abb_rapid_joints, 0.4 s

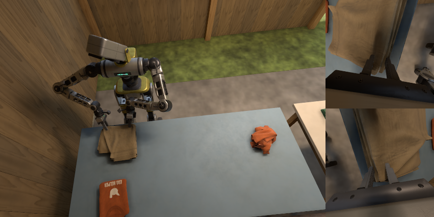R joints 30 71 -76 133 -162 51 -15, 330 -205 51, 48 23 -85, 87 3 50, 32. L joints 66 15 -115 120 -158 82 30, 317 -18 52, 50 -18 -85, -86 -4 -50, 32. Torso joints 474. Base. Camera 1018 315 1426, -52 -4 -85, 3 100 -6
T_ROB_R: MoveAbsJ [29.8,70.5,-76.4,133.0,-161.9,51.0,-15.1], vmax, fine, tool0;
T_ROB_R: g_MoveTo 32.4;
T_ROB_L: MoveAbsJ [66.4,14.7,-114.7,120.1,-158.4,81.8,30.1], vmax, fine, tool0;
T_ROB_L: g_MoveTo 31.7;
Set_torso [474.0];
Set_base [0.0,0.0,0.0];

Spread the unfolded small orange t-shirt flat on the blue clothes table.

T_ROB_R: MoveAbsJ [29.9,71.9,-76.3,135.1,-160.9,52.0,-15.1], vmax, fine, tool0;
T_ROB_L: MoveAbsJ [66.5,14.6,-113.8,121.8,-156.8,83.0,30.3], vmax, fine, tool0;
Set_base [0.1,0.1,0.0];
